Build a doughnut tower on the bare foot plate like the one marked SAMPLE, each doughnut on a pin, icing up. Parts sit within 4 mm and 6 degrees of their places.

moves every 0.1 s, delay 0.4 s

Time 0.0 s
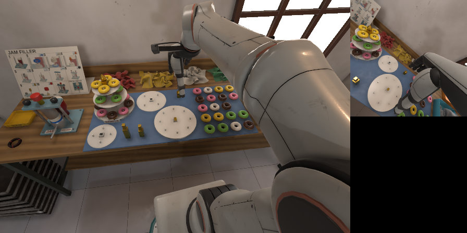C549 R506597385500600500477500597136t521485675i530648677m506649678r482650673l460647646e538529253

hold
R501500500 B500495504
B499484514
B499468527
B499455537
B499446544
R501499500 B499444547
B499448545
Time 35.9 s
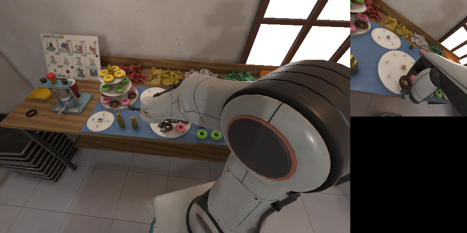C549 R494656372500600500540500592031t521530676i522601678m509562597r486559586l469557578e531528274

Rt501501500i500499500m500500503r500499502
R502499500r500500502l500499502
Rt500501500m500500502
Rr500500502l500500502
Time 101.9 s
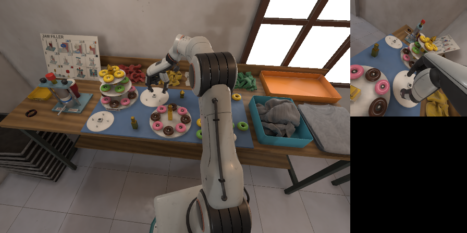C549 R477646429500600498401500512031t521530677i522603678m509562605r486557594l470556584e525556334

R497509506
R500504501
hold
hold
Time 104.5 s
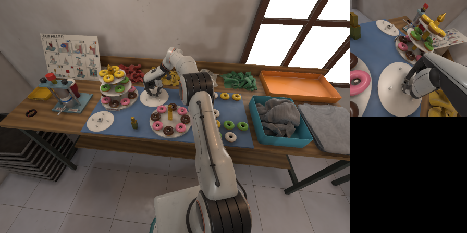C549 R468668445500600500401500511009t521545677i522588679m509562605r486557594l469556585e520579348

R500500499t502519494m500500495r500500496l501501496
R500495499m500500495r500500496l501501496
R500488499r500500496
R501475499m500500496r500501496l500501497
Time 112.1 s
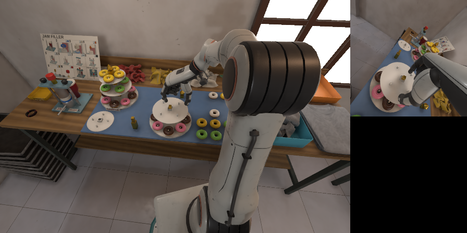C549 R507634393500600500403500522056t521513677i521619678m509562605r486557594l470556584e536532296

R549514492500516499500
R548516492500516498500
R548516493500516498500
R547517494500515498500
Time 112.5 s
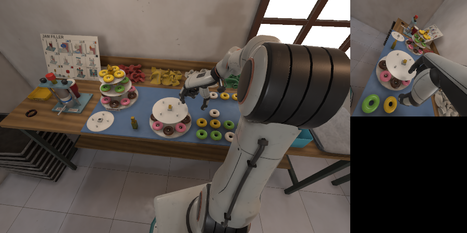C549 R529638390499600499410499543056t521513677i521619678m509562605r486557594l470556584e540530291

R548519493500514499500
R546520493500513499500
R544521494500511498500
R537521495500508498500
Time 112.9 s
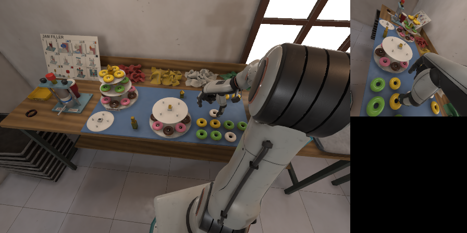C549 R550644388499600500423499564056t521513677i521619678m509562605r486557594l470556584e543530289

R528518496500505498500
R517513497
R507508498500501499500
R502504500
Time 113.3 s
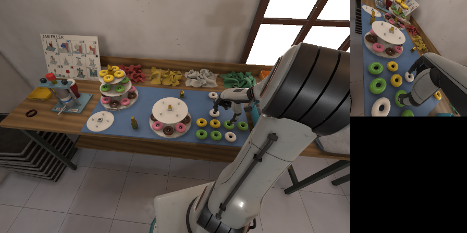C549 R572654385499600500438499579056t521513677i521619678m509562605r486557594l470556584e551532293

R500501500
hold
hold
hold
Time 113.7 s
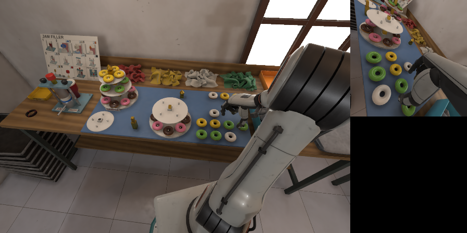C549 R579659384499600500441500581056t521513677i521619678m509562605r486557594l470556584e554533295

hold
R498500500
hold
hold
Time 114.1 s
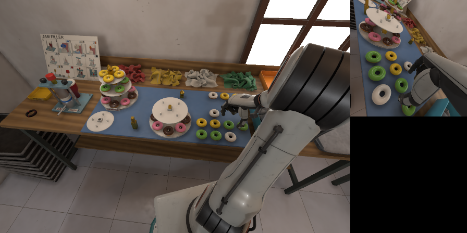C549 R579659384500600500441500581056t521513677i521619678m509562605r486557594l470556584e554533295

hold
R500507500t500506500i500495500
R499516500t500512500i500489500
R499519500t500512500i500488500
R500516500t500511500i500489500
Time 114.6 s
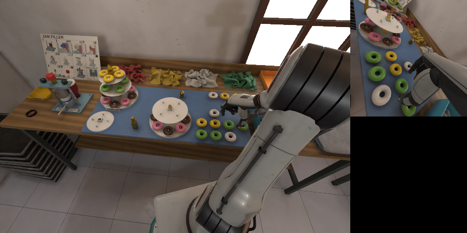C549 R578660384500600500441500581056t521513677i521619678m509562605r486557594l470556584e554533295

R500512499t500502500i500494500
R500507499
Rt500500499i500497499m500500497r500500497l500500498
R499500499t500504499i500495499m500500495r500500496l500500496
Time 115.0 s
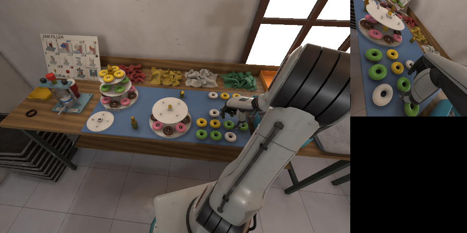C549 R578665385500600500441500581041t521524677i521609678m509562605r486557594l470556584e556535298

Rr500500496
Rm500500496r500500496l501501497
Rm500500497r500501497l501501498
R500498499r500501497l500501498
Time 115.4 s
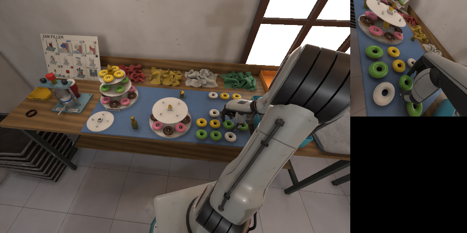C549 R578669385500600500441500581035t521526676i522603678m509562603r486557592l470556583e557536300

R500491499m500500499
R498483500m500500499r499501499
R491472502500498499500
R482464504500495500500
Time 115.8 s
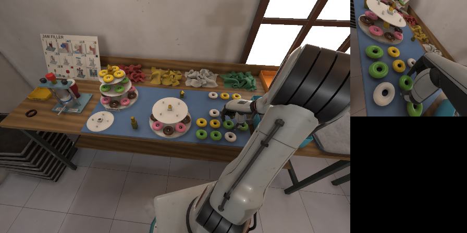C549 R578669385500600500441500581033t521527676i521602678m509562598r486557588l470557579e557536300

R470465507500492500500
R459471510500489500500
R451476512500488500500
R450480512499487501500
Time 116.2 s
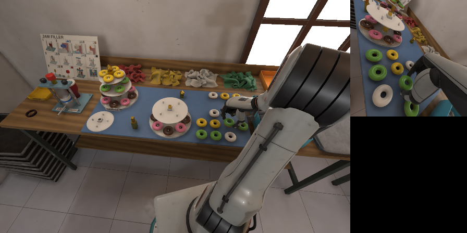C549 R577662385500600500440500580033t521528676i521602678m509562597r486558586l469557578e554534296

R450482511499486501500
R450484512500486501500
R448485512500485502500
R448486512500485502500
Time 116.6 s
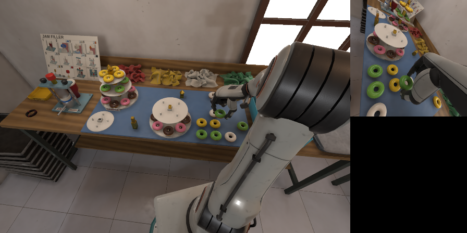C549 R560649389501600501429501570033t521528676i521601678m509562597r486558586l469557578e546531291

R449487512500485501500i500497500
R449488512501485502500
R449489512501486502500t501503500
R448490512500487502500
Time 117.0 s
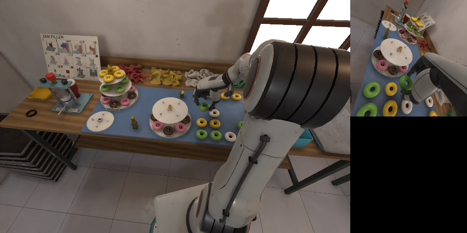C549 R535641395501600500414501551032t521528676i521601678m509562597r486558586l469557578e541531294

R450492511500489501500t500504500i500497499
R453494511500490501500
R460496509501492501500
R467498507501495502500
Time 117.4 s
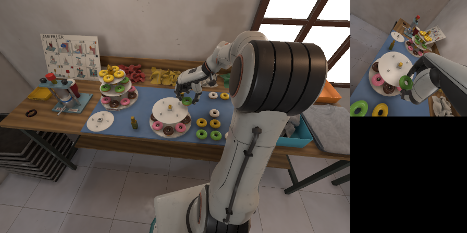C549 R516636399501600500406501533032t521528676i521601678m509562597r486558586l469557578e538533299

R476500505500497502500
R483503504
R490503503501500501500
R497503500
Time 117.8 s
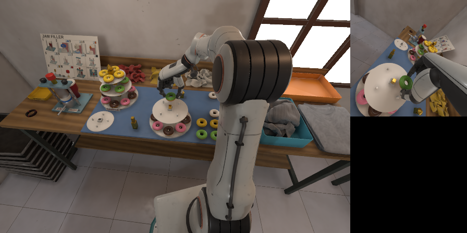C549 R495634404502600500402502518031t521529676i521601677m509562597r486558586l469557578e533536306

R500501499
hold
hold
hold
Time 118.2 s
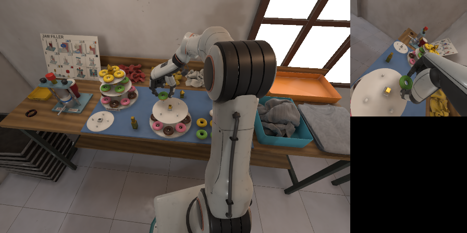C549 R487635406501600499401501515031t521529676i521600677m509562597r486558586l469557578e530537310

hold
hold
R501499499
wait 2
R501499499
hold
R501500498
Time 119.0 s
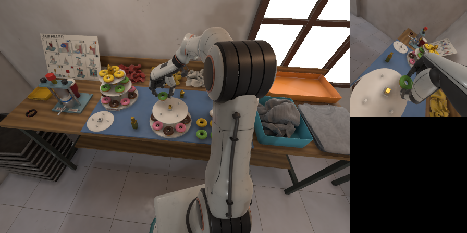C549 R487635406500600500401500515030t521529676i521600677m509562597r486558586l469557578e530537310

R501505498
R501510497
R501512498
R501512498
R501511498
R500509498
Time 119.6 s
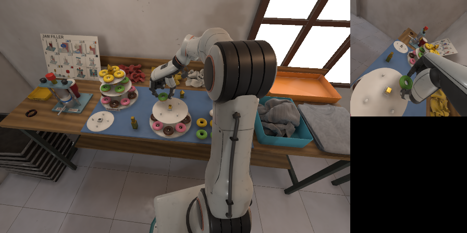C549 R487637406500600500401500515030t521530676i521600677m509562597r486558586l469557578e531537310

R500506499
R501504500
hold
hold
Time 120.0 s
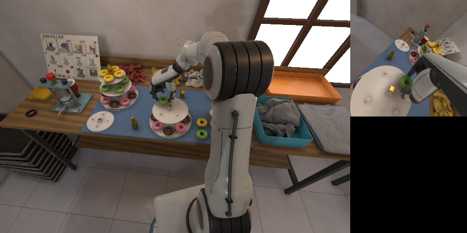C549 R487643405500600500401500515030t521530676i521600677m509562597r486558586l469557578e530538311

R500499499
hold
Rt500502500i501498500
Rt500501500i500499500
Rt500499500i500501500
Rt500498500i500501500
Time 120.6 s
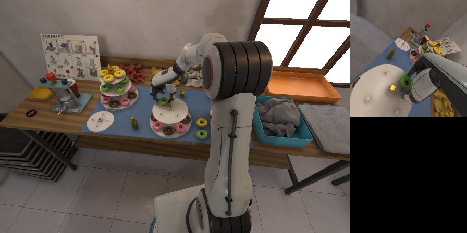C549 R487644405500600500401500515030t521530676i521600677m509562597r486558586l469557578e530539312

Rt500498500i500502500
Rt500497500i500503500
Rt500495500i500506500m500500501r500500501l500500501
Rt500489500i500512500m500500505r500500503l500500502
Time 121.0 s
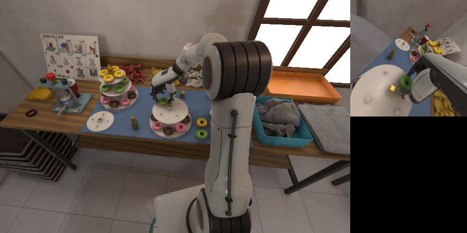C549 R487644405500600500401500515032t521528676i521601677m509562597r486558586l469557578e530539312

Rt500488500i500514500m500500506r500498504l500500502
Rm500500506r500498504l500500502
Rr500500503l501500502
Rm500500502r500500503l501500502
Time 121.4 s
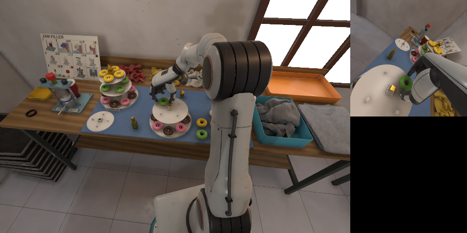C549 R487644405500600500401500515042t521522676i521609678m509562599r486558588l469557579e530539312

hold
Rr500500501l500499502
R501498499
R501492499
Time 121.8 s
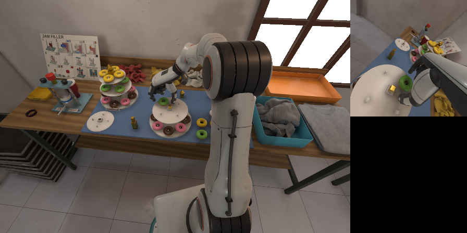C549 R487644405500600500401500515055t521514676i521619678m509562605r486557592l469557582e530539312

R502484498l501499501
R508476495500502500500
R516472491500505500500
R529479484500508500500
R540491477500511500500
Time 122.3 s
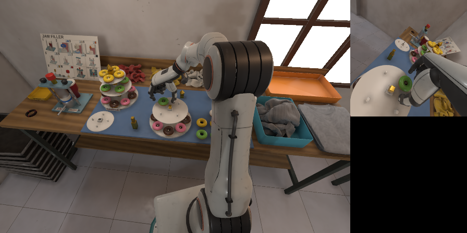C549 R487641405500600500401500515056t521513676i521619678m509562605r486557594l469556584e531538310

R545501474499513500500
R545505475499513500500
R545509475499514499500
R544510475499515499500
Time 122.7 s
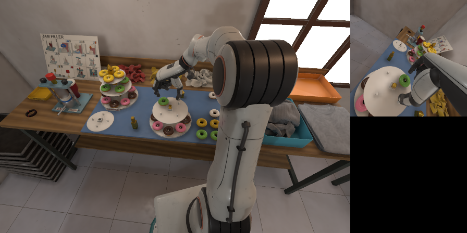C549 R497633400500600501403500524056t521513676i521619678m509562605r486557594l470555585e533534302

R544512475499516499500
R544513475499516499500
R543515475499515499500
R542517476499514498500
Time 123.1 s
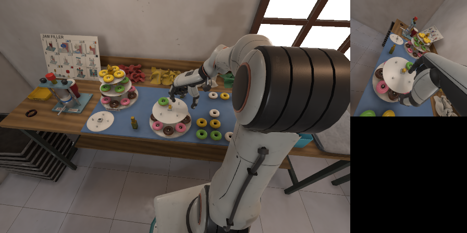C549 R518636388499600501412499547056t521513676i521619678m509562605r486557594l470555585e537529285

R541519477499514498500
R541521477499514499500
R539524478499512499500
R535527480500509498500
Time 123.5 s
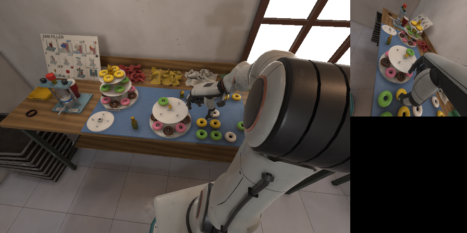C549 R537642378499600500425499566056t521513676i521619678m509562605r486557594l470555585e537528276

R525525485500506498500
R516522490499504499500
R508515495
R502507499
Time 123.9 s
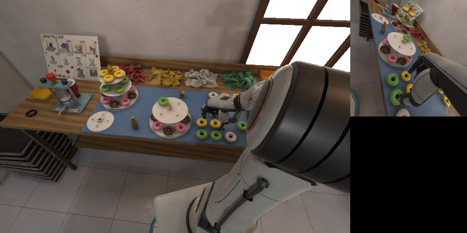C549 R552651370499600501437499578056t521513676i521619678m509562605r486557594l470555585e537528274

R500502500
hold
R500500500500500499500
hold
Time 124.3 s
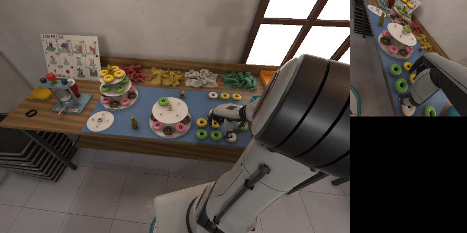C549 R558659366499600500441499581056t521513676i521619678m509562605r486557594l470555585e540528278

hold
hold
hold
hold
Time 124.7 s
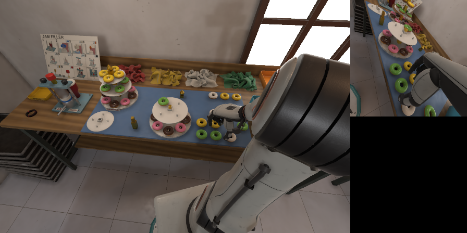C549 R558660367500600500441500581056t521513676i521619678m509562605r486557594l470555585e540528278

R499500500
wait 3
R500508500t500506500i500493500
R500516500t500512500i500488500
R500519500t500512500i500488500
R500516499t500511500i500490500
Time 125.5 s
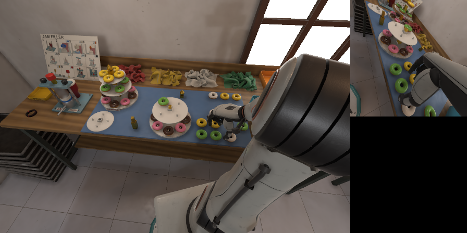C549 R558660367500600500441500581056t521513676i521619678m509562605r486557594l470555585e540528278

R500512499t500502500i500496500
R500506500t500498500i500501500
R500502500t501500500i501498500m500500498r500501498l500500498
Rt500503500i500496500m500500496r500500496l501500496
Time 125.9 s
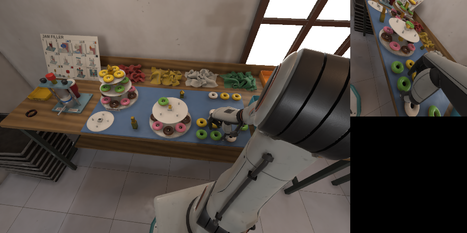C549 R558666367500600500441500581038t521525676i521606678m509562605r486557594l470555585e542529282

Rt500504500i500496500m500500495r500500496
Rt500501500i500501500m500500503r500500502l500500502
R500493500t500504500i500498500m500500502r500501502l500500502
R499484500m500500499r500501499l500501499
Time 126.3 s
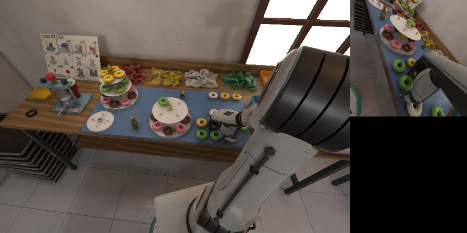C549 R558669367500600500441500581035t521527677i522603678m509562603r486557591l470555582e544529284

R494474504500499500500i500496500m500500496r500500496l501501497
R487468509t500504499i500495499m500500496r500500496l501501497
R478469517500498500500m500500497r500501497l500501497
R470471523500497500500m500500497
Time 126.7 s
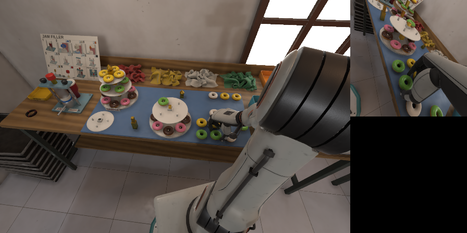C549 R558666367500600500441500581033t521528677i522603678m509562603r486558591l470556582e542529282

R465474527500497501500t501505500r500501498
R464476527500497501500
R464478527500497501500
R463479528501497501500
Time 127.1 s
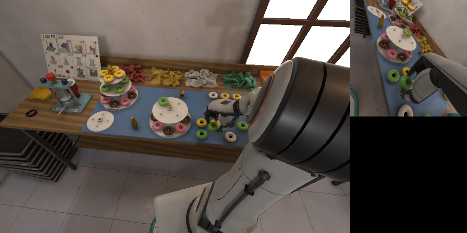C549 R550654372501600500439500579032t521529676i521602678m509562598r486558587l470557579e538528276

R463480529501497501500
R464481527501497501500
R465484526501497501500
R468487524501497501500
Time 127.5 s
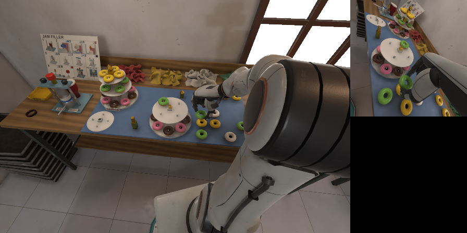C549 R535644384501600499436501576031t521530677i521602678m509562597r486559586l469557578e537528276

R473490521
R477493517501499502500
R484498512t500502499
R489501509m500500501r499500501
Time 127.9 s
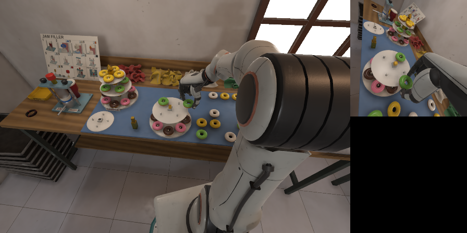C549 R517635397501600499432501573030t521530677i521602678m509562597r486559586l469557578e536529283

R494503504
R498503501t500503500
hold
Rm500500499r500500499
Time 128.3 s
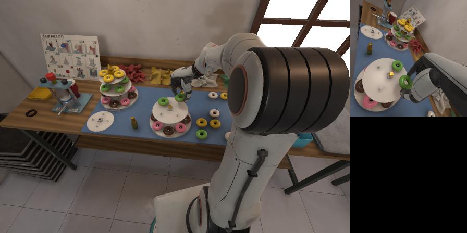C549 R509634403500600499431501572030t521530676i521601678m509562597r486559586l469557578e535530288

hold
Ri501496500
hold
hold
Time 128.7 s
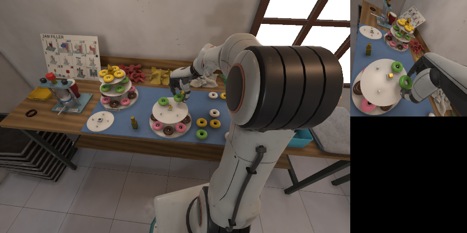C549 R509635404500600500431500572030t521530677i521601677m509562597r486558587l469557578e535530289

Rt499503500i500498500
Rt500502500i500499500m500500501r500500501l501499501
Rm500500502r500500502l501499502
Rt500501500i500499500m500500503r500500503
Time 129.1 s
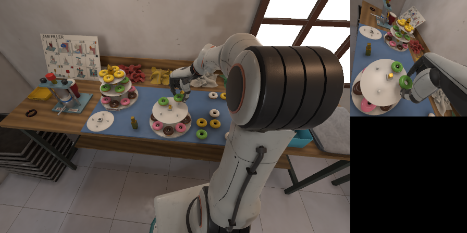C549 R509635404500600500431500572030t521530677i522601678m509562597r486558586l469557578e535530289

Rm500500503l501500502
Rm500500503r500500502
R501502499i500499500l500500502
R501507499m500500502r500499502
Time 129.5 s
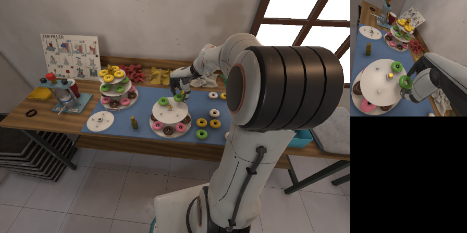C549 R509635404500600500431500572030t521530677i522601678m509562599r486558588l470556580e535530289

R501512498
R500514498
R500513499
R501511499m500500501l501499501
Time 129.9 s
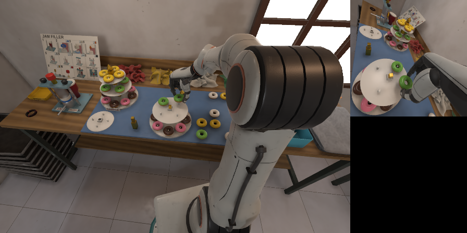C549 R509637404500600500431500572030t521530677i522602678m509561602r486558591l469556582e535530290

R501508499
R500505499
Rt501501500
hold
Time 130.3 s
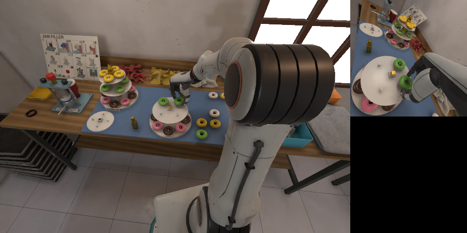C549 R509642404500600500431500572030t521530677i522602678m509561602r486557591l469556582e535530292

hold
hold
R500499498
Rr500500501
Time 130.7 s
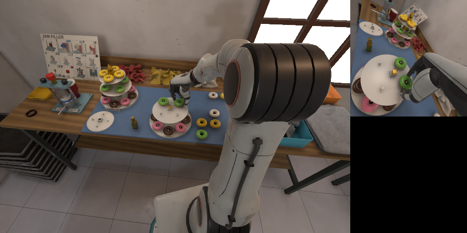C549 R509644403500600500431500572030t521530677i522602678m509561603r486557592l470555583e535531293

R500500498
R500500499
hold
hold
Rt500501500i500499500
